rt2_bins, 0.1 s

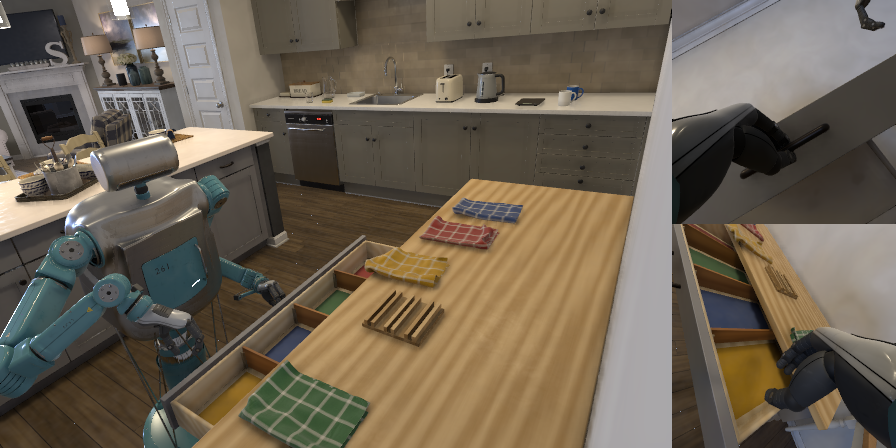R 449 -196 941, 9 0 -100, 83 56 8, 34, tips 15 22 124, 21 71 126, 4 71 125. L 370 197 770, 80 -29 -52, -55 0 -84, 0, tips 16 -43 123, 20 -55 124, 5 -48 123. Base. Camera 1274 -601 1616, -56 71 -43, 81 57 -11

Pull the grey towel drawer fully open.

0 128 128 128 128 128 128 164 128 128 128 128 128 128 128 128 128 120 128 128 128 128 128 254 128 128 128 128 128 128 128 128 128 128 128 128
